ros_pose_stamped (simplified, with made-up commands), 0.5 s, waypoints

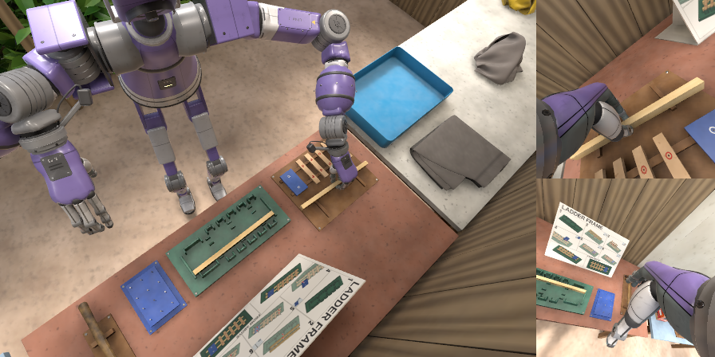R 431 -219 1182, 0 0 -100, 100 0 0, 96, tips 15 -12 123, 21 106 124, 4 106 125, -13 107 122. L 489 406 835, 0 0 -100, -97 -24 0, 0, tips 15 -37 124, 16 -60 125, 7 -44 70, -10 -40 61. Base. Camera 754 -46 1770, -36 24 -90, 41 91 8
right_pose: {position: {x: 0.4315, y: -0.2186, z: 1.1816}, orientation: {x: 0.707, y: 0.707, z: 0.000, w: 0.000}}
right_gripper: {position: 0.0960}
right_thumb: {thumb_x: 0.0149, thumb_y: -0.0120, thumb_z: 0.1231}
right_index: {index_x: 0.0211, index_y: 0.1056, index_z: 0.1242}
right_middle: {middle_x: 0.0039, middle_y: 0.1063, middle_z: 0.1253}
right_ring: {ring_x: -0.0125, ring_y: 0.1067, ring_z: 0.1216}
left_pose: {position: {x: 0.4890, y: 0.4058, z: 0.8348}, orientation: {x: 0.787, y: -0.618, z: -0.001, w: 0.001}}
left_gripper: {position: 0.0004}
left_thumb: {thumb_x: 0.0146, thumb_y: -0.0366, thumb_z: 0.1239}
left_index: {index_x: 0.0156, index_y: -0.0602, index_z: 0.1250}
left_middle: {middle_x: 0.0067, middle_y: -0.0438, middle_z: 0.0697}
left_ring: {ring_x: -0.0100, ring_y: -0.0402, ring_z: 0.0615}
base: {forward: 0.0000, left: 0.0000, turn_left: 0.000}

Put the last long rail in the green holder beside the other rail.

left_pose: {position: {x: 0.4893, y: 0.4034, z: 0.8613}, orientation: {x: 0.786, y: -0.618, z: 0.000, w: 0.001}}
left_gripper: {position: 0.0003}
left_thumb: {thumb_x: 0.0166, thumb_y: -0.0506, thumb_z: 0.1199}
left_index: {index_x: 0.0175, index_y: -0.0464, index_z: 0.1202}
left_middle: {middle_x: 0.0068, middle_y: -0.0439, middle_z: 0.0649}
left_ring: {ring_x: -0.0100, ring_y: -0.0412, ring_z: 0.0570}
base: {forward: -0.0001, left: 0.0000, turn_left: 0.000}
